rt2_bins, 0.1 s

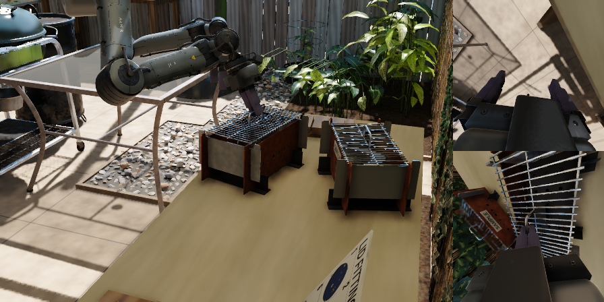R 381 -419 186, 28 -40 -87, -51 71 -49, 5. L 449 111 116, 0 0 -100, 0 -100 0, 94. Base. Camera -159 -1671 661, 31 86 -40, 94 -34 0

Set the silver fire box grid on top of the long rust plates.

0 128 128 126 128 128 128 255 128 128 128 128 128 128 0 128 128 128
